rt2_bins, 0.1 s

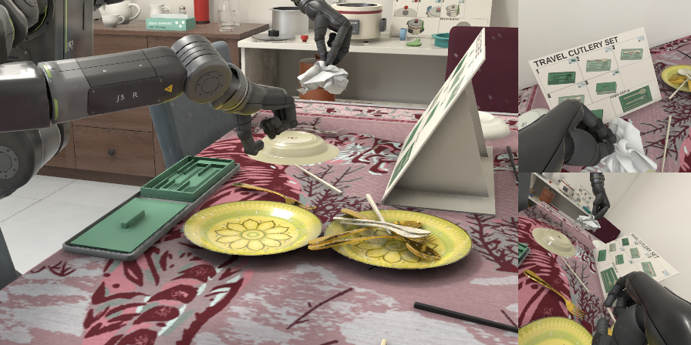R 459 -254 888, 21 27 -94, 57 74 34, 8, tips 18 31 107, 18 64 108, 6 43 74, -10 40 66, -21 39 60. L 579 153 954, -13 -40 -91, -95 31 0, 0, tips 15 -41 125, 24 -50 126, 3 -46 125, -10 -43 56, -22 -42 51. Base. Camera 479 -1302 1197, -3 95 -32, 100 3 -1

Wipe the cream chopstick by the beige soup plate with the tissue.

0 128 128 128 128 128 128 235 128 128 128 128 128 128 128 128 128 128 128 128 128 128 128 128 128 128 128 128 128 255 128 128 128 128 128 128 128 128 128 128 128 128 128 128 128 128 128 128
